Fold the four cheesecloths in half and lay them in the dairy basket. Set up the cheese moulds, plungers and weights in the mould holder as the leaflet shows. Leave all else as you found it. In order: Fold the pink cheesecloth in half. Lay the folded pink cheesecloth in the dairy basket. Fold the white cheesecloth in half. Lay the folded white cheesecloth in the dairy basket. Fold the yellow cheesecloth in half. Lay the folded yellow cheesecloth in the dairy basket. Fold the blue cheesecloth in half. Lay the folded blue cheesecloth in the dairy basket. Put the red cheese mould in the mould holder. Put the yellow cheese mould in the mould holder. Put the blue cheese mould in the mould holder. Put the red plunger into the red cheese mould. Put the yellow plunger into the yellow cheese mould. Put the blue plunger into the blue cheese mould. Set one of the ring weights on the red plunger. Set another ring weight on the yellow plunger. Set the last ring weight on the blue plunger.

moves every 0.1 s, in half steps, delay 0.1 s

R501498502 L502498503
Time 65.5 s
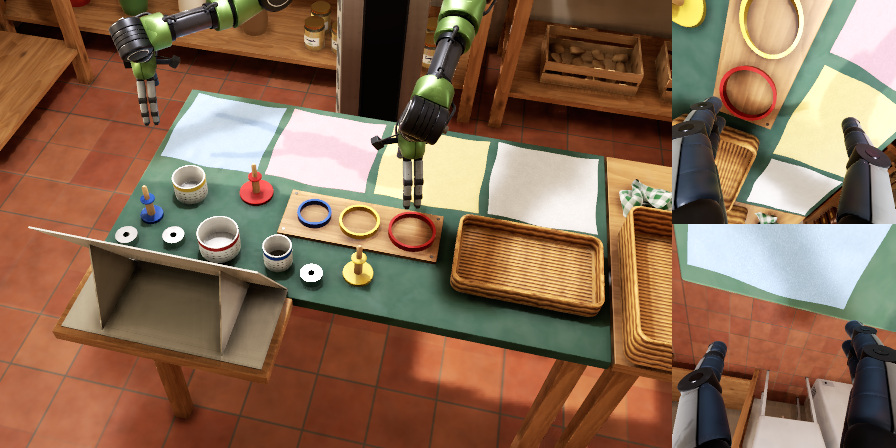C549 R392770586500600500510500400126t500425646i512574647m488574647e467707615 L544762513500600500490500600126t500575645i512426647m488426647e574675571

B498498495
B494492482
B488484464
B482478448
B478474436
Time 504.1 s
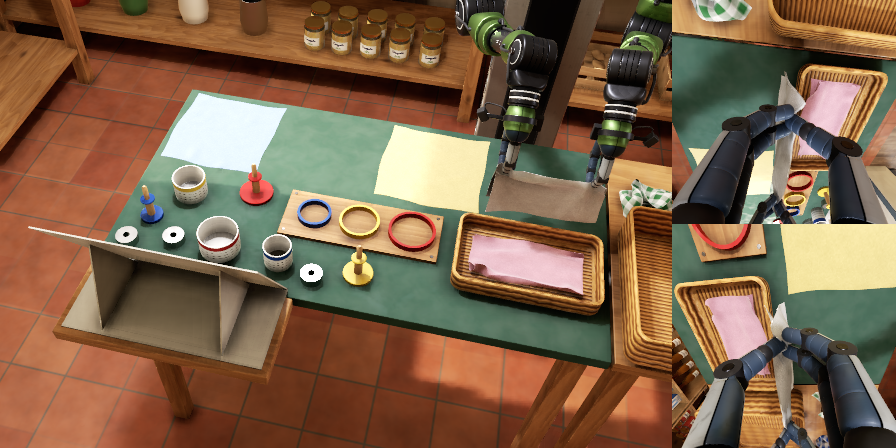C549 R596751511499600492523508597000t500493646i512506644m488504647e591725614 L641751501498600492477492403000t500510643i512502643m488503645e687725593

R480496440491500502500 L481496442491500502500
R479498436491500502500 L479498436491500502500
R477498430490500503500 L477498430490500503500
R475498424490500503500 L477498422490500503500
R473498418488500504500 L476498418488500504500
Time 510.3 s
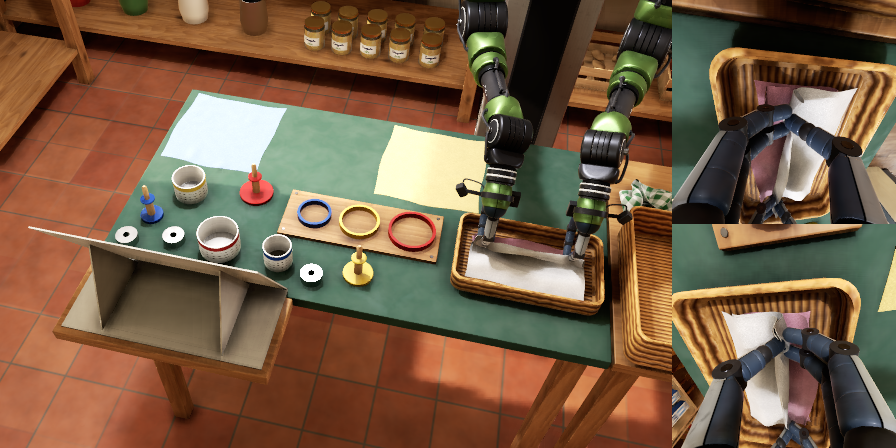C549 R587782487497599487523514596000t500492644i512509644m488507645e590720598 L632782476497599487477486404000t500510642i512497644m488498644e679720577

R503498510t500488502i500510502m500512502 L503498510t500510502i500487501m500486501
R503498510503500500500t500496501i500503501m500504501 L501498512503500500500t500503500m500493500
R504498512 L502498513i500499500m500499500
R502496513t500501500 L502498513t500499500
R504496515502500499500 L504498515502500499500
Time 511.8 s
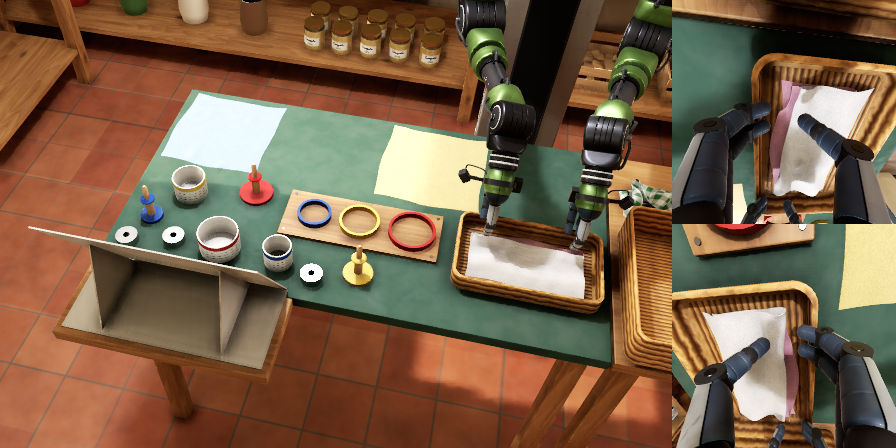C549 R589778496499600493523507597030t500476646i512523647m488523647e590722603 L634778485498600493477493403030t500524645i512477646m488477647e681722582

R509464538504500499500i500499500m500499500 L509464538
R511472544i500499500 L512472546504500499500
R514478555 L514478555
R514482562503500500500 L516482561
R516486568 L516488568
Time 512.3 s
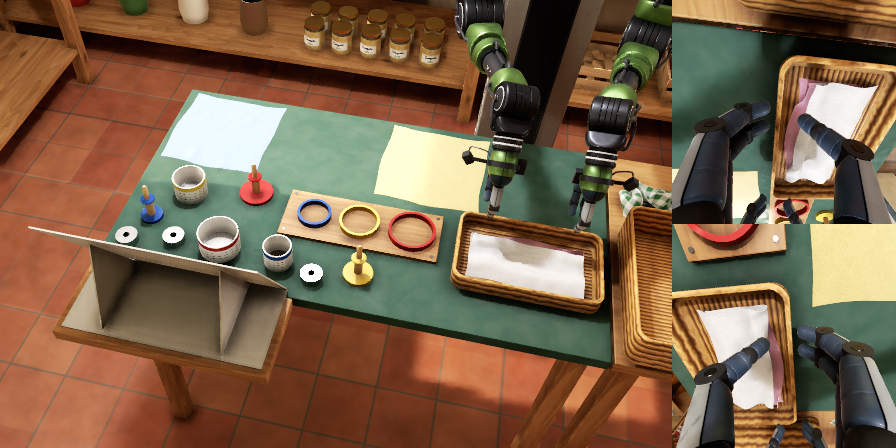C549 R591771503499600495523505597030t500476646i512523647m488523647e591724609 L636771492499600495477495403030t500524645i512477647m488476647e683724587

R515490566 L515490566502500499500
R512494549502500499500 L510494550
L506496528
hold
hold
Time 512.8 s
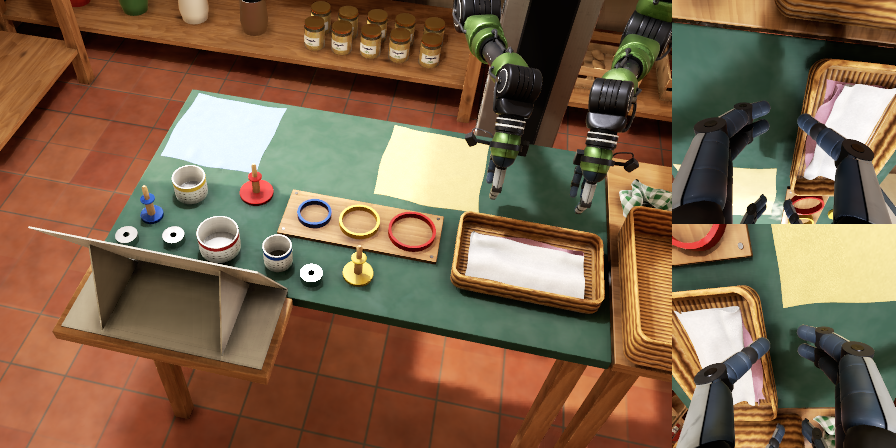C549 R593769514499600496523504597030t500476646i512523647m488523647e590726618 L638769503499600496477496403030t500524645i512477647m488476647e688726596

R500500503
hold
R501498504
B500494500
B500482500
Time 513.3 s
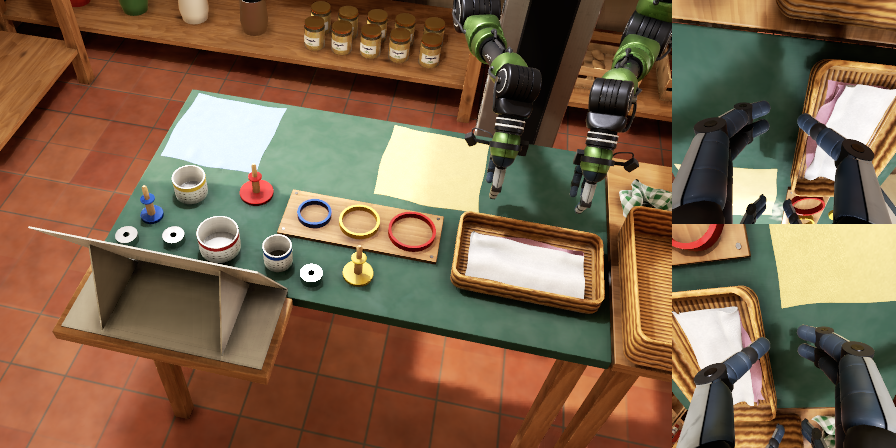C549 R593769514500600497523503597030t500476646i512523647m488523647e590726619 L638769503499600496477496403030t500524645i512477647m488476647e688726596

B500468500
B500456500
B500446499
B500439499
B500436499
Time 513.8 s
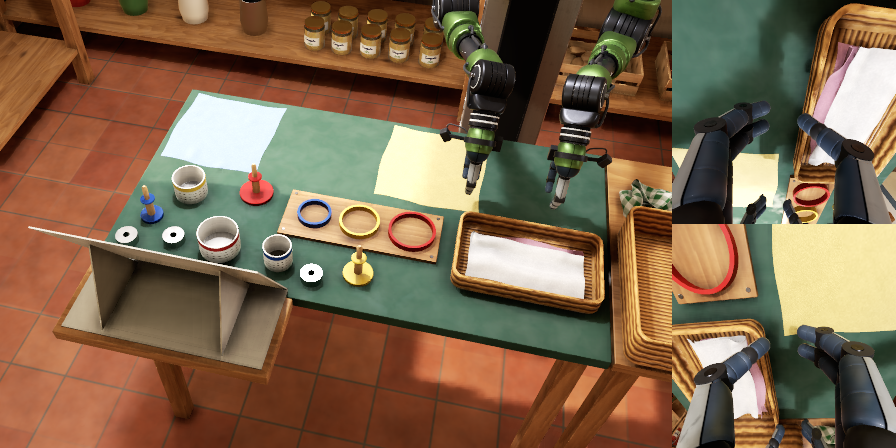C549 R577769518499600497523503597030t500476646i512523647m488523647e574726623 L622769507499600497477496403030t500524645i512477647m488476647e671726599

B500437500
B500441500
B500448499
B500457499
B500468499
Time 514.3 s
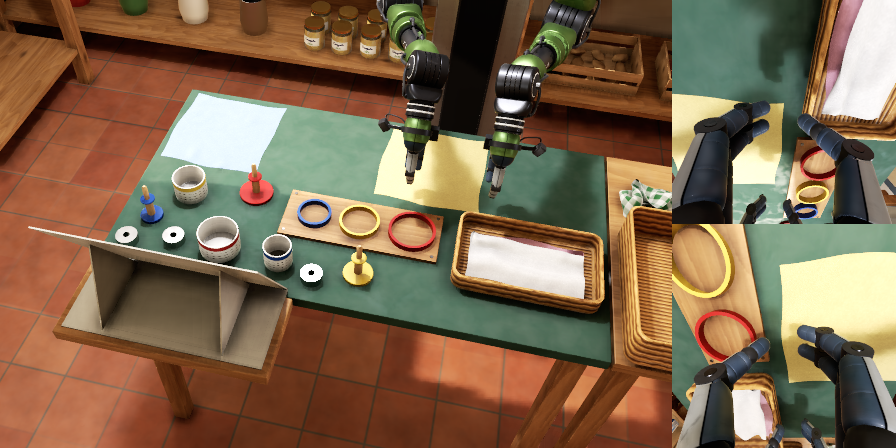C549 R546769526500600497523503597030t500476646i512523647m488523647e544726630 L591769515500600496477496403030t500524645i512477647m488476647e641726607

B500481500
hold
hold
hold
hold
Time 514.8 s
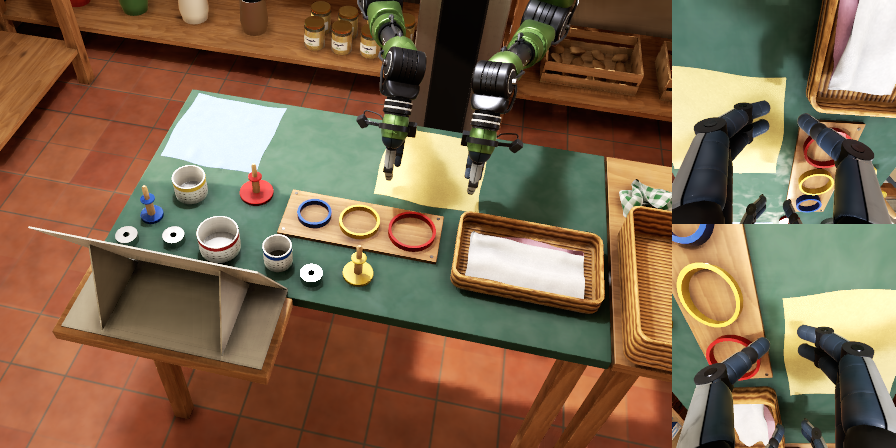C549 R537769528500600497523503597030t500476646i512523647m488523647e535726632 L582769517499600496476496403030t500524645i512477647m488476647e632726609

L495498504
hold
hold
hold
hold
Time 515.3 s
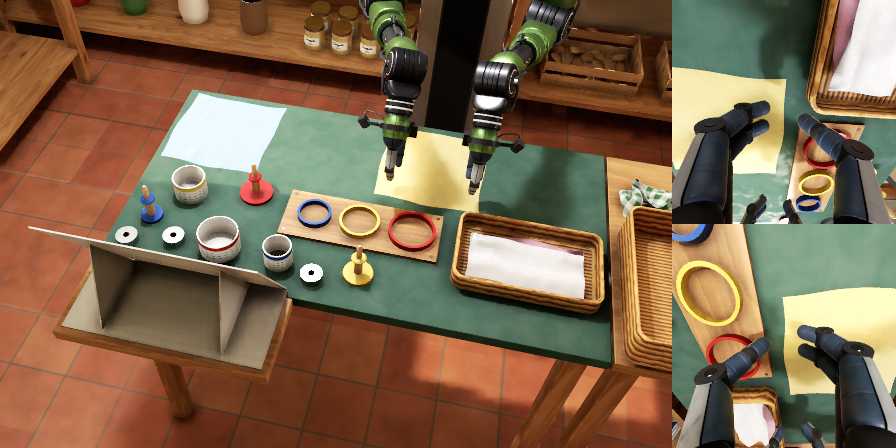C549 R537769528500600497523503597030t500476646i512523647m488523647e535726632 L582769517499600496476496403030t500524645i512477647m488476647e632726609

R502506506t500498500i500502500m500502500 L502506506t500502500i500498499m500499499
R501514512503500500500 L500516510503500500500
R500526517m500502500 L498526517504500499500m500499500
R500532520504500499500 L497534520
R500540520504500499500 L497540520504500499500
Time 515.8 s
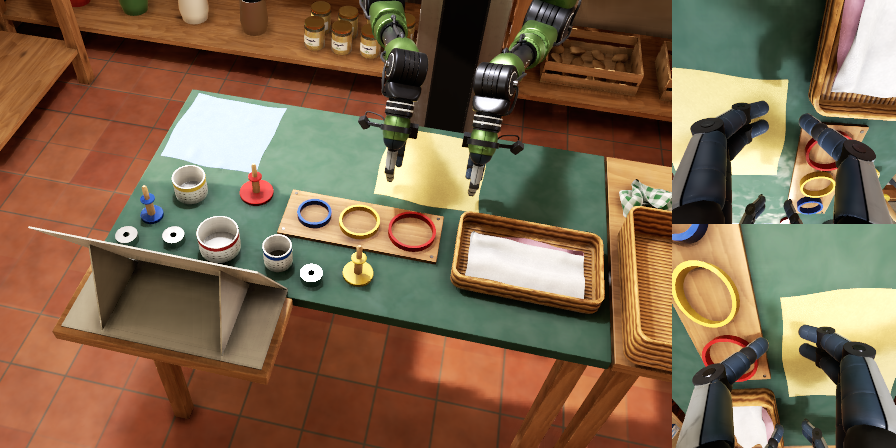C549 R538771529500600498523502597033t500474646i512524647m488524647e535726633 L582771518499600498477497403033t500526645i512475646m488476646e632726609

R502542519 L498544517
R502546513503500500500 L498546511
R502546509 L500546507
R501544504 L501544504
R500542503 L500544503
